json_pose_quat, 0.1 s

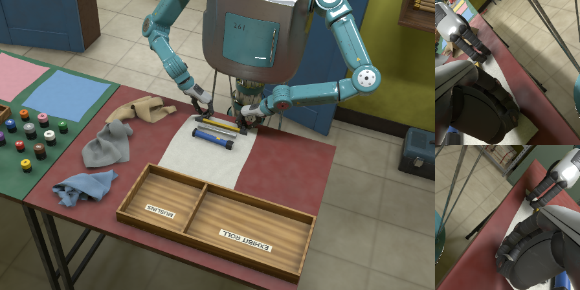R 277 -127 772, 0 0 -100, 6 100 0, 0, tips 17 45 118, 21 58 122, 4 63 122. L 291 67 772, 0 0 -100, 6 100 0, 0, tips 17 -47 118, 21 -57 122, 4 -62 122. Base. Camera 1647 282 2025, -69 -17 -70, -29 95 6
{"right": {"position": [0.277, -0.127, 0.772], "rotation": [0.000, -0.032, -1.000, 0.002], "gripper": 0.000, "thumb": [0.017, 0.045, 0.118], "index": [0.021, 0.058, 0.122], "middle": [0.004, 0.063, 0.122]}, "left": {"position": [0.291, 0.067, 0.772], "rotation": [0.002, -0.030, -1.000, 0.002], "gripper": 0.000, "thumb": [0.017, -0.047, 0.118], "index": [0.021, -0.057, 0.122], "middle": [0.004, -0.062, 0.122]}, "base": [0.000, 0.000, 0.000]}

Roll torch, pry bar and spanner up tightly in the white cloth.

{"right": {"position": [0.277, -0.125, 0.770], "rotation": [0.001, -0.031, -1.000, 0.002], "thumb": [0.017, 0.048, 0.119], "index": [0.021, 0.053, 0.121], "middle": [0.004, 0.060, 0.122]}, "left": {"position": [0.291, 0.065, 0.770], "rotation": [0.002, -0.030, -1.000, 0.001], "thumb": [0.017, -0.049, 0.117], "index": [0.020, -0.053, 0.121], "middle": [0.004, -0.058, 0.123]}}
